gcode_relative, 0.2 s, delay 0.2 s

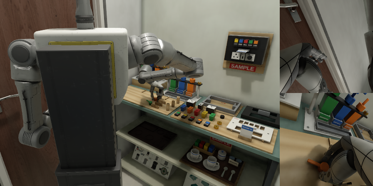R 565 -348 34, -3 10 -99, 27 -96 -10, 23, tips 15 31 135, 26 71 135, 6 70 136, -11 43 71. L 204 318 441, -28 33 90, 0 -94 35, 104, tips 9 10 133, 25 -112 135, 6 -113 135, -11 -113 131. Base. Camera -701 -161 612, 92 -5 -39, -6 -100 0

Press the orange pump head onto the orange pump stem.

T1 G91 G1 X-0.3 Y-0.3 Z5.2 A0.0 B0.0 C0.7 S6.7
T1 M100 (thumb) 0.9 10.5 -3.1
T1 M100 (index) -0.7 -0.9 -0.7
T1 M100 (middle) -0.1 -3.9 -1.7
T1 M100 (ring) 0.0 0.2 -2.6
